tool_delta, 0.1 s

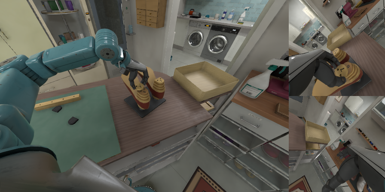R 500 108 71, 0 100 0, 45 0 89, 96, tips 15 -12 123, 21 106 124, 4 106 125. L -27 309 393, -1 100 1, -75 0 -67, 39, tips 16 -20 124, 24 -73 125, 7 -73 125. Base. Head 27 45. Camera 511, 0 70 71, 100 0 0

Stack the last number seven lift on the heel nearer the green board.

R500500500 L513487506500499500485t501489498i499505499m500506499 B500500500 E499500
